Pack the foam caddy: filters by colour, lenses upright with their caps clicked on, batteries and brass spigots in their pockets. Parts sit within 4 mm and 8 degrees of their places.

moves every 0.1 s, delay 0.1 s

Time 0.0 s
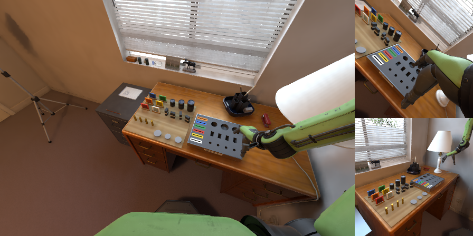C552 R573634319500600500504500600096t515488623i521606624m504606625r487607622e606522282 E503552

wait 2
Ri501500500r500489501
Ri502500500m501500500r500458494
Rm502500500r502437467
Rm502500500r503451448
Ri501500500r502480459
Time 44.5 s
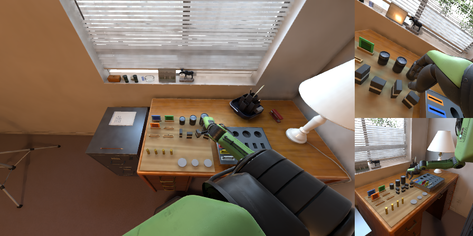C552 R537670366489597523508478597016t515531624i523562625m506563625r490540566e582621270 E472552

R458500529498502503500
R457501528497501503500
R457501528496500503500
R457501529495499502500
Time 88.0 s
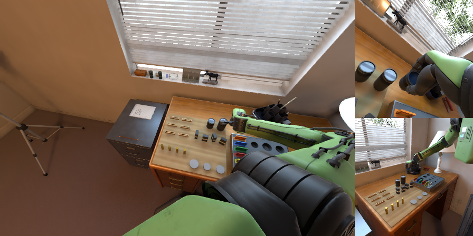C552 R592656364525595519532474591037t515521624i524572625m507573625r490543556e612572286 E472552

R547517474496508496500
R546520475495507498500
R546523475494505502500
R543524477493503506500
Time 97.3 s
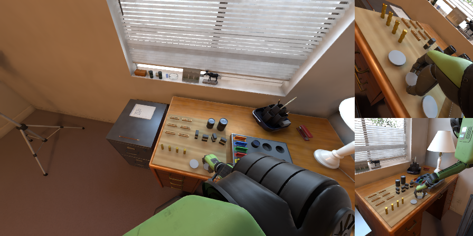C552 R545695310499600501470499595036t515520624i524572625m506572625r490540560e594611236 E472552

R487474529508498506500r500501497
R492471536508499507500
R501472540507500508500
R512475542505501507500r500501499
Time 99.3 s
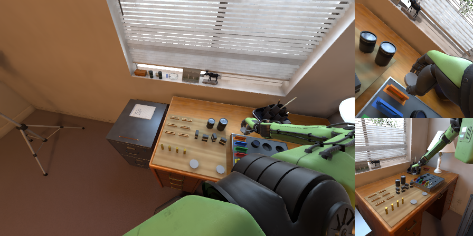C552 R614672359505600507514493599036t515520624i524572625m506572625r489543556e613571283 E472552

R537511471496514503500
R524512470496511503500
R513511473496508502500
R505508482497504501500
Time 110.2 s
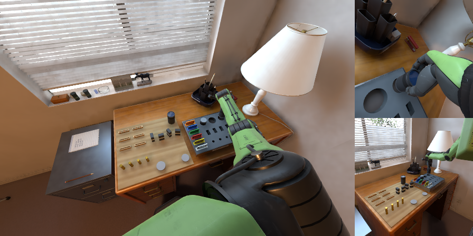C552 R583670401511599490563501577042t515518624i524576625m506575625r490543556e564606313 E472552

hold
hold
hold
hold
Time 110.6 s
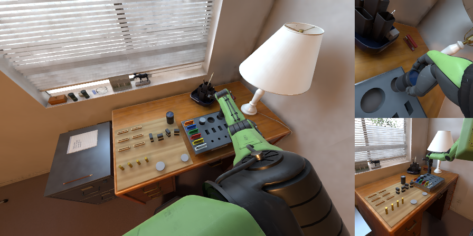C552 R583670400511599490563501578042t515518624i524576625m506575625r490543556e564606313 E472552

R499506500501498500500
R498511501501497501500
R498511500501498501500
R498505501
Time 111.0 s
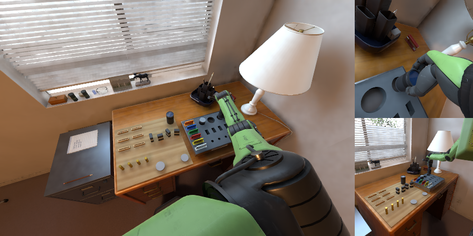C552 R583673401510599491561501579042t515518624i524576625m506575625r490543556e563607313 E472552

R499502499
hold
hold
hold
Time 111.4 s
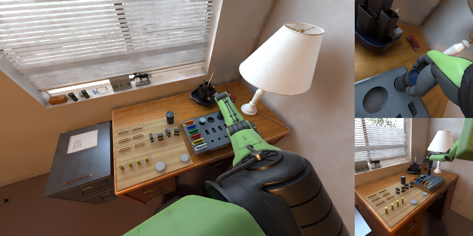C552 R582674401510599492561501579042t515518624i524576625m506575625r490543556e563607313 E472552

hold
R500500501500499500500
R500501501
R499502501
R500504500500499500500
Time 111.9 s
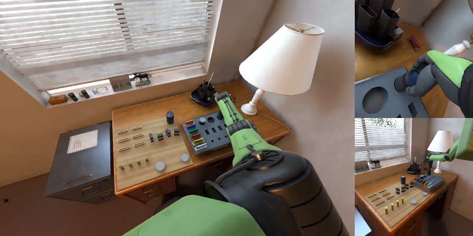C552 R582675401510599492560501580042t515518624i524576625m506575625r490543556e562606313 E472552

R500504500501499500500
R500504500501499500500
R500505499500499500500
R499505500500498500500t502519496i498489498r499501500
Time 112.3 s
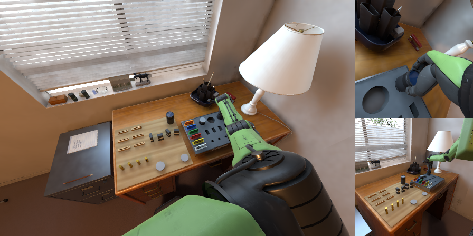C552 R583678401510599492559500581042t515518624i524576625m506575625r490543556e561607314 E472552

R499504500
R500504500500499500500
R500504500500499500500
R499505500500498500500
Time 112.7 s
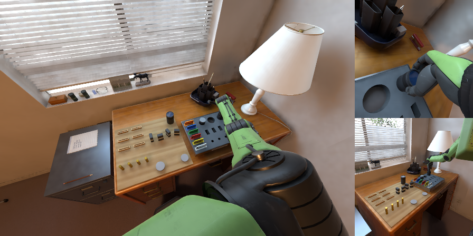C552 R583680401510599492557501582042t516518624i524576625m506575625r489543556e560606314 E472552

R499505500
R500505499500499500500
R499504500501498500500
R499504500
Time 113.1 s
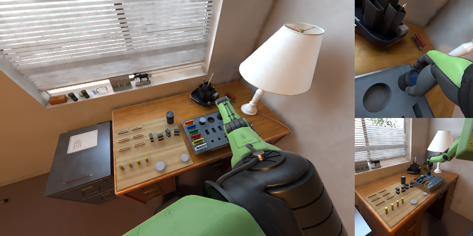C552 R583682401510599493555501584042t516518624i524576625m506575625r489543556e560606315 E472552

R499505500500498500500
R500504500
R499502500500499500500
hold
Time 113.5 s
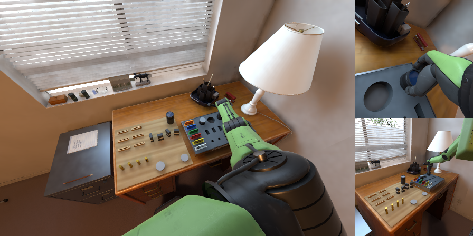C552 R582684401509599493553501585042t516518624i524576625m506575625r489543556e558605316 E472552

R500500500
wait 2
Rt500514498i499492499m500493499
R500499500t500505500i500497500m500498500
Rt500499500i500501500m500501500
R500497500t500498500i500502500m500502500
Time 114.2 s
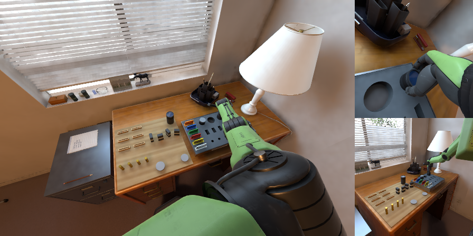C552 R582684401509599493553501585044t516516625i524576625m506575625r489543556e558605316 E472552

R500491500500501499500t500497500i500503500m500503500
R498483499499501497500t500496500i500504500m500504500
R493476494497500496500t500496500i500505500m500505500r500498504
R486474488495498495500i500503500r501497506
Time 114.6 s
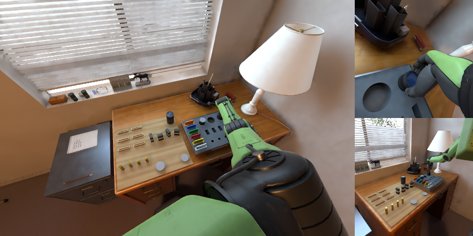C552 R582679401512599492553500585052t516513625i524580625m506580625r489543556e562608312 E472552

R478479480494494494500t499497500i500504500m500504500r501497507
R472488472495491495500m500503500r500499505
R467494466498488496500r500500504
R465497463500485497500
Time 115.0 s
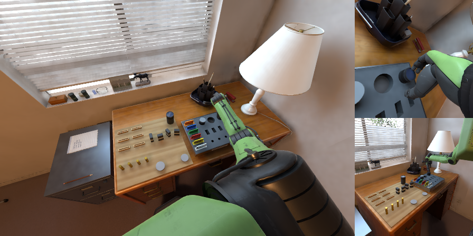C552 R573671391521597488545501589060t515509625i524585625m506584625r490540564e568615300 E472552

R463500461501483499500
R462502460502483501500
R462504459502483502500
R462505460502483504500
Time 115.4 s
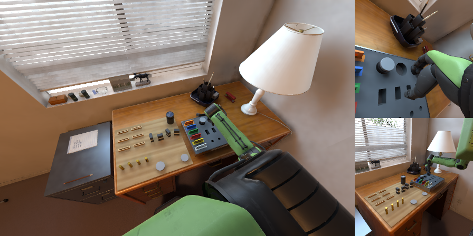C552 R558670374524597496522498598060t515509625i524585625m506585625r490540566e576620284 E472552

R462506460501484505500
R462507459501484505500
R463508459500484506500
R463509460500485506500
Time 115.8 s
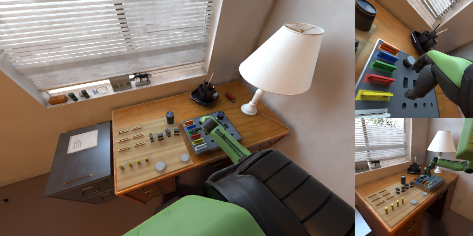C552 R542672357518598504497497600060t515509625i524585625m506585625r490540566e578624269 E472552

R463511460499487507500
R463513460499488507500
R465514461499488507500
R465517461499489506500
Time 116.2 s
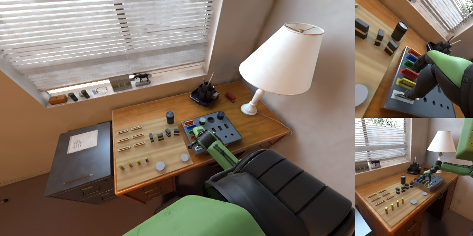C552 R527676340508600506478496598060t515509625i524585625m506585625r490540566e573628253 E472552

R467522463498491505500
R470525466497493505500
R479526476496496503500
R487523487
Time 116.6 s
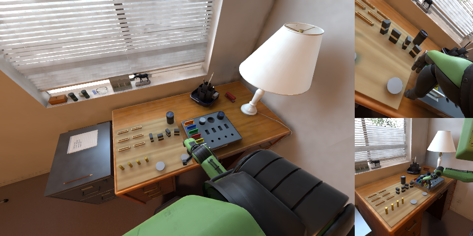C552 R514686326500600503467497594060t515509625i524585625m506585625r490540566e563631240 E472552

R494514495498499500500
R498505498499500500500
hold
hold
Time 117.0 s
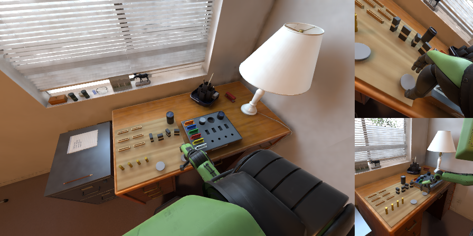C552 R512691323500600500466500594060t515509625i524585625m506585625r490540566e560631239 E472552

R499507499
R498514499t500504500i500496500m500496500
R499514500500500500500t500505500i500495500m500495500
R499509500500500500500t500505500i500495500m500495500
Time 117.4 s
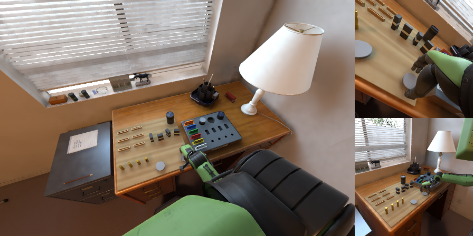C552 R512695323500600500466500594054t515512625i524582625m506581625r490540566e559632239 E472552

R500505500t500504500i500495500m500495500
R500502500t500504500i500495500m500495500
Rt500504500i500495500m500495500
Rt500499500i500495500m500499500
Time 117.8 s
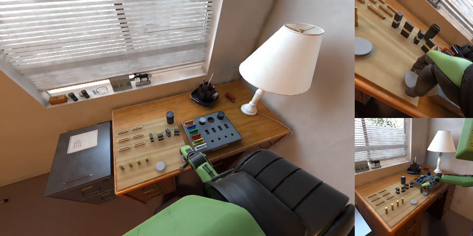C552 R512696323500600500465500594046t515515625i524576626m506576626r490540566e559632240 E472552

Rt500503499i500498499m500498499
Rt501512498i499496499m500495498r500500498
Rt501520497i499494499m500492498r500500497
Rt501520497i499492499m500491498r500500497
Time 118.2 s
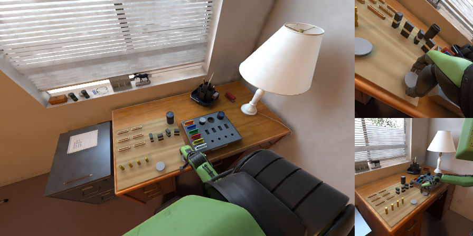C552 R512696323500600500465500594044t515517624i524575625m506575625r490540564e559632239 E472552

R500498499i499490499m500490498r500500497
R500491500501500500500r500500497
R502483502502500500500r500500497
R507471507503501500500r500501497
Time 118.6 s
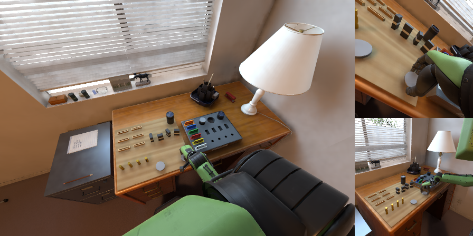C552 R512693323499600501465498594043t515517624i524575626m506575625r490540560e560631239 E472552

R513462514504503500500
R521463523503506499500r500501497
R527468531502509498500
R531474536502512497500
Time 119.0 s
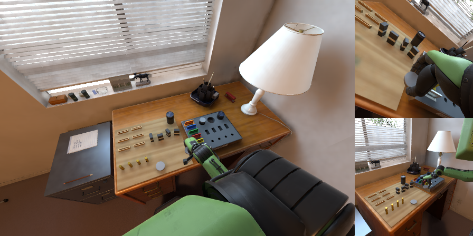C552 R520677333501600506474494596043t515517624i524575626m506575625r490542557e571628247 E472552

R533480539501514496500r500501499
R534485540500516495500
R535488540500517495500
R535491539500518496500
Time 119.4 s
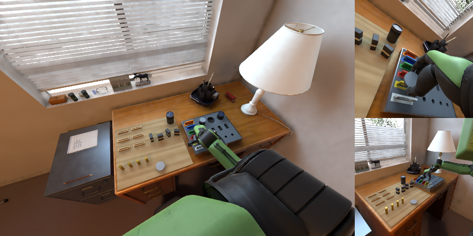C552 R533671347507600506493495600043t515517624i524575626m506575625r490543556e577625260 E472552

R534492539500518496500
R534494538499518496500
R533496536499518497500
R533497535499518498500
